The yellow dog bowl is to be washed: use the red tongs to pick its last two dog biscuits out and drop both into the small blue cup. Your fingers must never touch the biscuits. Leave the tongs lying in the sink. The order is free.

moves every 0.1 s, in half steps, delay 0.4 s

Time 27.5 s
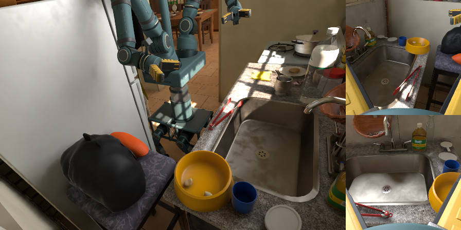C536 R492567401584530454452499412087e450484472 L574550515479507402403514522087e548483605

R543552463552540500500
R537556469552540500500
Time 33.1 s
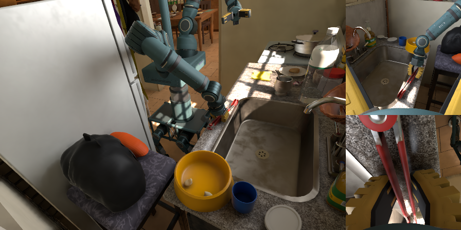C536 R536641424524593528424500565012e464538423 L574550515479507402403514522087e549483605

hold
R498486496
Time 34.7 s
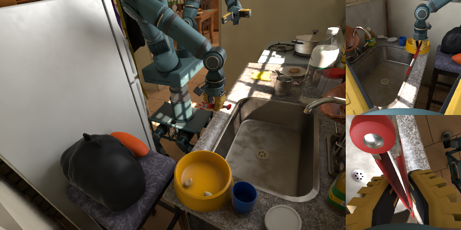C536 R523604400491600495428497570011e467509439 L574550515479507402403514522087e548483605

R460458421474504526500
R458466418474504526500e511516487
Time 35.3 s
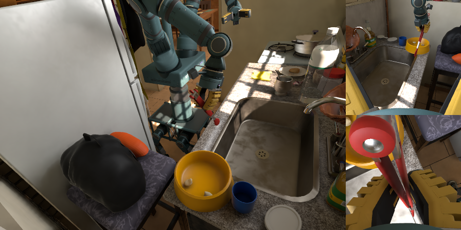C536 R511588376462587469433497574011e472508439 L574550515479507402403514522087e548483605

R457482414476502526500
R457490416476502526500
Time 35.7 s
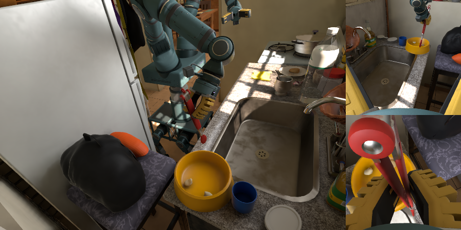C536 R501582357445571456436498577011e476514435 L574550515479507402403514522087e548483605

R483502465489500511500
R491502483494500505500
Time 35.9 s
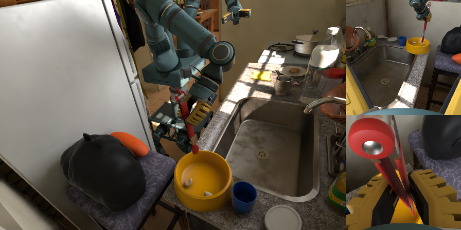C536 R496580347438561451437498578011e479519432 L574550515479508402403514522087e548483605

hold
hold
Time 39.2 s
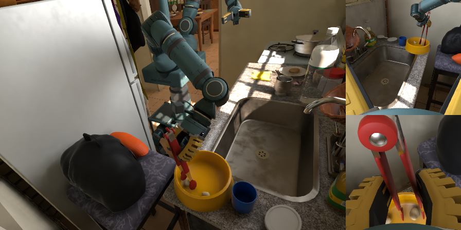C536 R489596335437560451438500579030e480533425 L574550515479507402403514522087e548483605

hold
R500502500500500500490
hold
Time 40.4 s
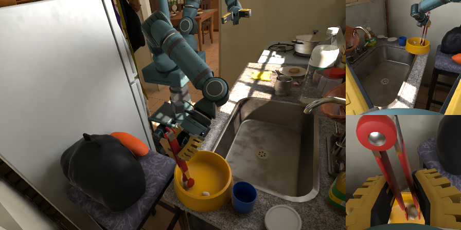C536 R489596335437560451438500579021e480533425 L574550515479507402403514522087e548483605

hold
hold
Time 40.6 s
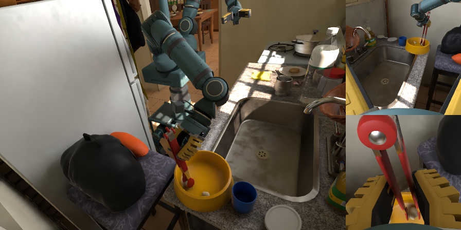C536 R489596335437560451438500579020e480533425 L574550515479507402403514522087e548483605

hold
hold
hold
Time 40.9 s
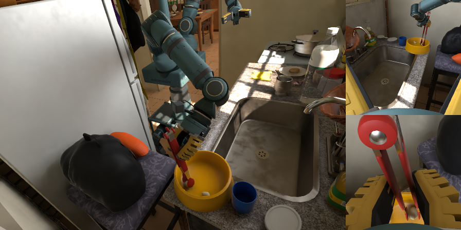C536 R489596335437560451438500579020e480533425 L574550515479507402403514522087e548483605

R500486498500500500493
R500468498500498500504
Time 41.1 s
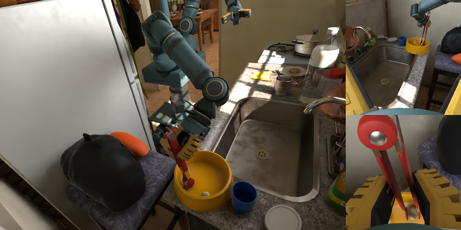C536 R489596335437560451438500579021e480533425 L574550515479507402403514522087e548483605

R500438498500496500500
R502420500500494500500
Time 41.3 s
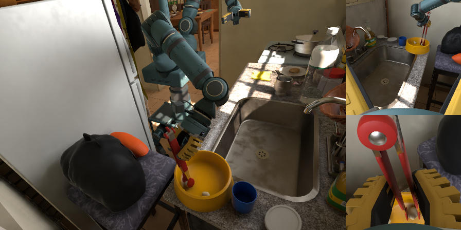C536 R489596335437560451438500579021e480533425 L574550515479507402403514522087e548483605

R517414493500486500500
R533422487500478500500
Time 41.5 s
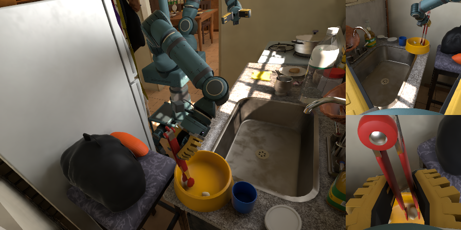C536 R489593335437560450438500578021e479531426 L574550515479508402403514522087e548483605

R550456480500472500500
R562486473500466500500
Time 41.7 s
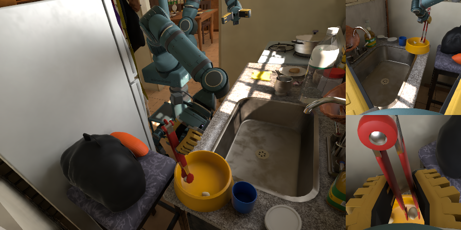C536 R489585335439560449436500577021e478527428 L574550515479507402403514522087e548483605

R569502469500464500500
R567502471500462500500
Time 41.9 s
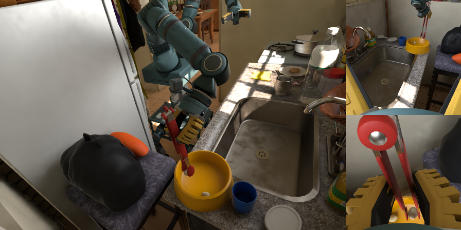C536 R493576333443560444430500571021e478523430 L574550515479507402403514522087e548483605

R569500471498462500500
R567500471498464500500
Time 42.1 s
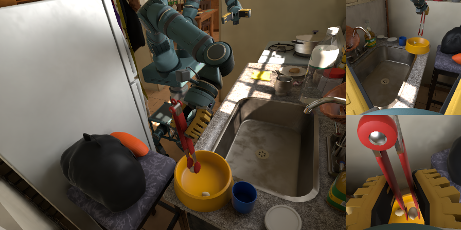C536 R500574330450561438422500562021e480523430 L574550515479507402403514522087e548483605

R569504471500464500500
R564506473500464500500
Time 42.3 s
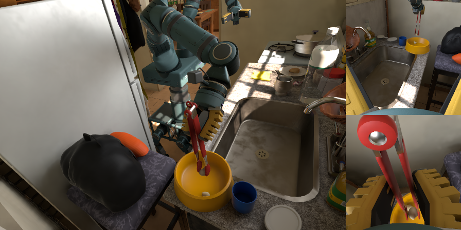C536 R507575327459561432414499551021e481525429 L574550515479508402403514522087e548483605

R560508475500468498500
R556512478500472498500
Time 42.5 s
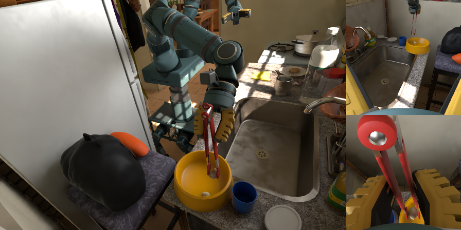C536 R514574324469560426408500538021e483528428 L574550515479507402403514522087e548483605

R548512482498478500500
R533510487498486500500
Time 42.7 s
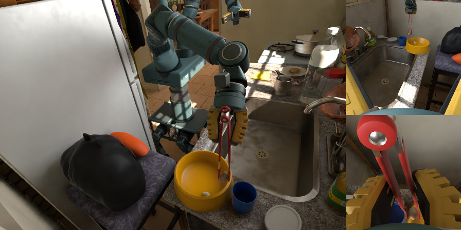C536 R522575321479560423403499525021e485531427 L574550515479508402403514522087e548483605

R517504493500492500500
hold
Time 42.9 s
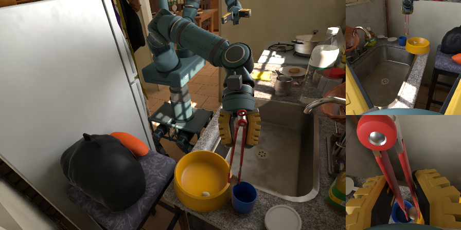C536 R528576318488561422401500515021e487535426 L574550515479507402403514522087e548483605

hold
hold
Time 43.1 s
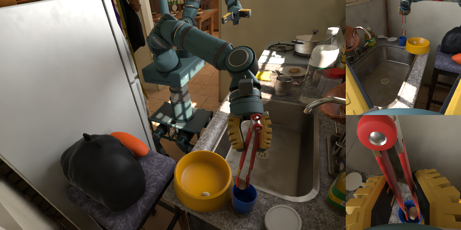C536 R532578316492560421400500510021e489538426 L574550515479508402403514522087e548483605

R498506502
R498514502
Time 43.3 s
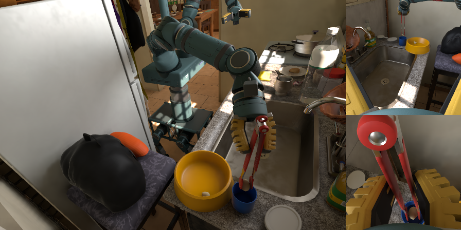C536 R532578316493560421400500508021e490539425 L574550515479507402403514522087e548483605

R498518500
R498518500500500500510
R500512502500500500505
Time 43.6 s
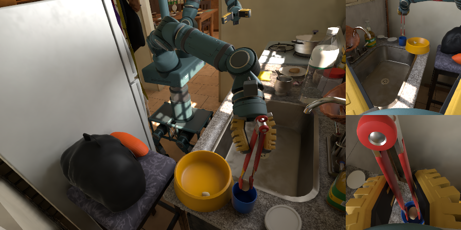C536 R532578316493560421400500508021e489538425 L574550515479507402403514522087e548483605

hold
hold
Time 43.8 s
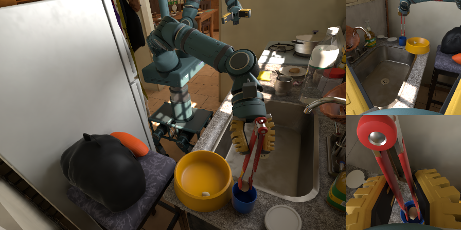C536 R532580316493560421400500508021e489539425 L574550515479507402403514522087e548483605

R500498500
hold
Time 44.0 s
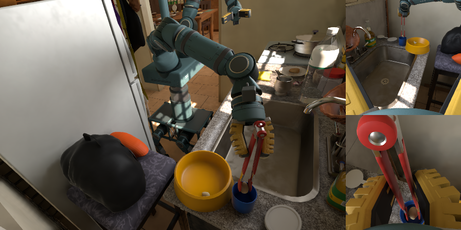C536 R532582316493560421400500508021e489539425 L574550515479508402403514522087e548483605

hold
R500500500500500500497
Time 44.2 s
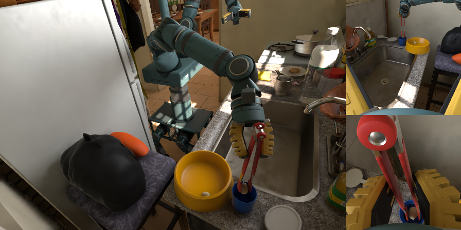C536 R532582317493560421400500508027e489539425 L574550515479507402403514522087e548483605

hold
hold
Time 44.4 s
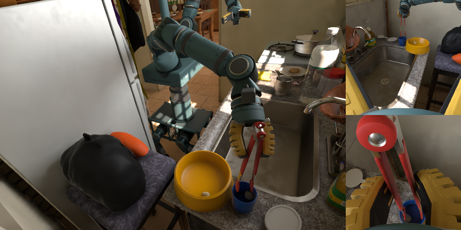C536 R532582317493560421400500508026e489539425 L574550515479507402403514522087e548483605

R490490505500498500490
R475482508498492500490
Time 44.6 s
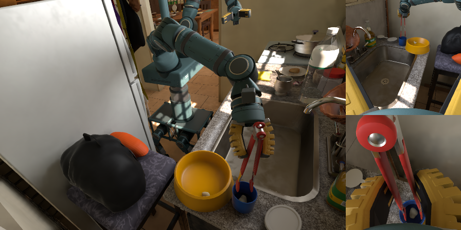C536 R532582317493560421400500508025e489539425 L574550515479507402403514522087e548483605

R451480514496486500491
R430488522496480500500
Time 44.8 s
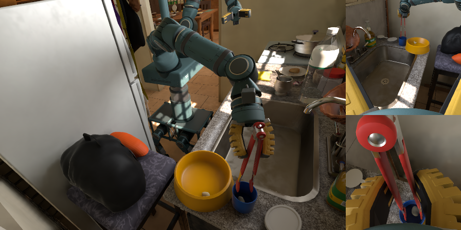C536 R532582316493560421400500508025e489539425 L574550515479507402403514522087e548483605

R418498527496476500500e406434521
R413510529498476500500
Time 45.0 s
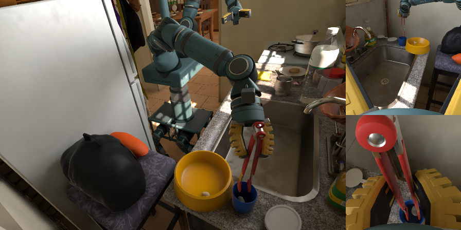C536 R530581317494560420400500507019e485535426 L574550515479508402403513522087e548483605

R434532523498482500500
R463548513498490500515
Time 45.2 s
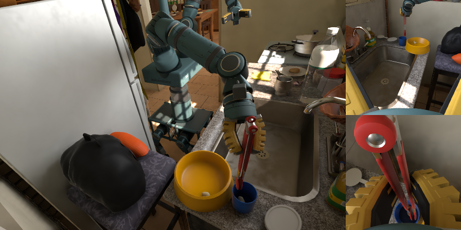C536 R524579319499559419400500501012e477528427 L574550515479507402403514522087e548483605

R486552505500494500500
R496536500
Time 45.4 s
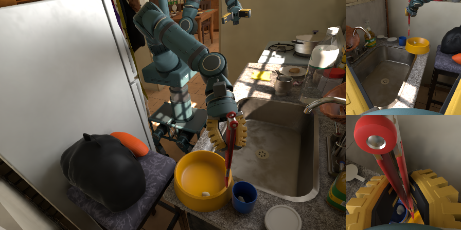C536 R515579322507557418400500492012e467522430 L574550515479507402403514522087e548483605

R498518502
R500504502
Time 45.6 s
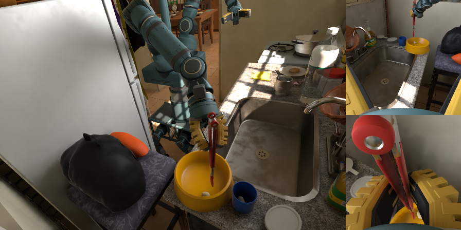C536 R509583324512557418401500486012e464521430 L574550515479507402403514522087e548483605

hold
R500500500500500500496
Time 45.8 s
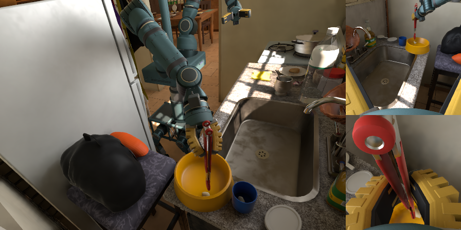C536 R508589324513557419401500484029e463523429 L574550515479508402403513522087e548483605

hold
hold
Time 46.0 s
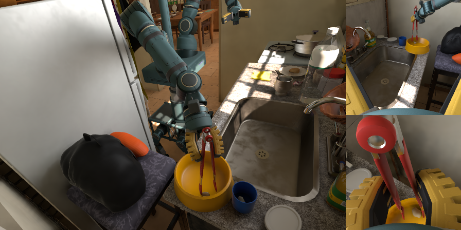C536 R508590325513557419401500484029e463523429 L574550515479507402403514522087e548483605

hold
R500508500
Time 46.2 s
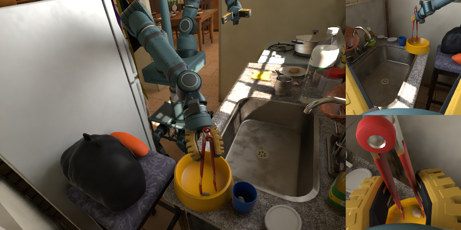C536 R508590325513557419401500484029e463523429 L574550515479507402403514522087e548483605

R498518500
R494526500
